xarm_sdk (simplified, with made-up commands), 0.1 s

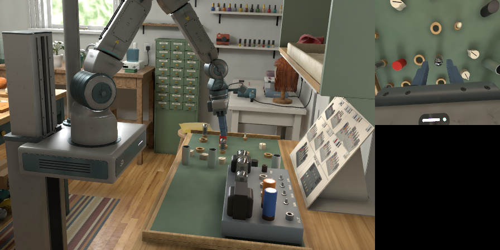R 453 227 94, 18 1 -98, 2 -100 -1, 38. Base. Camera 545 -1118 496, -16 95 -28, 98 17 4
arm.set_servo_cartesian([453.4, 226.6, 94.5, -179.6, -10.5, 1.3])
arm.set_gripper_position(291)
base.move(0.0, 0.0, 0.0)

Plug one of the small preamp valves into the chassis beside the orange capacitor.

arm.set_servo_cartesian([453.7, 224.8, 74.3, -179.6, -10.5, 1.3])
